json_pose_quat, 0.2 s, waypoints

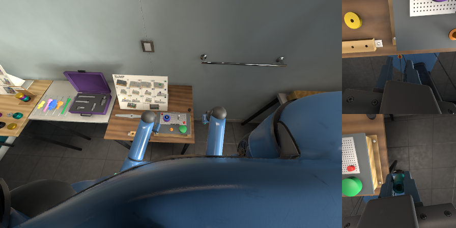R 367 -320 163, 24 -4 -97, -16 -99 0, 21. L 385 42 127, 0 0 -100, -50 -86 0, 24. Base. Camera 94 -12 905, 45 -10 -89, -22 -98 0
{"right": {"position": [0.367, -0.320, 0.163], "rotation": [0.011, 0.989, -0.082, 0.124], "gripper": 0.021}, "left": {"position": [0.385, 0.042, 0.127], "rotation": [0.000, 0.965, -0.261, 0.001], "gripper": 0.024}, "base": [0.000, 0.000, 0.000]}

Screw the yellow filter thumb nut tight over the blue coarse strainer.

{"right": {"position": [0.367, -0.321, 0.163], "rotation": [0.010, 0.989, -0.082, 0.124], "gripper": 0.000}, "left": {"position": [0.384, 0.041, 0.127], "rotation": [-0.001, 0.965, -0.261, 0.001]}, "base": [0.017, 0.027, -0.066]}
